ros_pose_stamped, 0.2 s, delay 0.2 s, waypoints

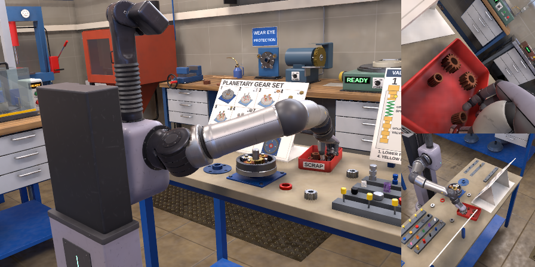R 607 -299 823, -1 0 -100, 100 0 -1, 15, tips 12 20 104, 13 59 105, 6 37 57, -9 35 51. Base. Camera -599 -863 1268, 71 66 -24, 67 -74 -6
pose: {position: {x: 0.6075, y: -0.2991, z: 0.8230}, orientation: {x: -0.707, y: -0.707, z: 0.003, w: 0.002}}
gripper: {position: 0.0154}
thumb: {thumb_x: 0.0125, thumb_y: 0.0200, thumb_z: 0.1044}
index: {index_x: 0.0130, index_y: 0.0590, index_z: 0.1051}
middle: {middle_x: 0.0057, middle_y: 0.0371, middle_z: 0.0571}
ring: {ring_x: -0.0090, ring_y: 0.0347, ring_z: 0.0510}
base: {forward: 0.0000, left: 0.0000, turn_left: 0.000}

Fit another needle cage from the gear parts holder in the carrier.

pose: {position: {x: 0.6075, y: -0.2991, z: 0.8290}, orientation: {x: -0.707, y: -0.707, z: 0.005, w: 0.001}}
thumb: {thumb_x: 0.0126, thumb_y: 0.0195, thumb_z: 0.1044}
index: {index_x: 0.0130, index_y: 0.0592, index_z: 0.1051}
middle: {middle_x: 0.0048, middle_y: 0.0369, middle_z: 0.0609}
ring: {ring_x: -0.0082, ring_y: 0.0341, ring_z: 0.0557}
base: {forward: 0.0001, left: -0.0005, turn_left: 0.000}
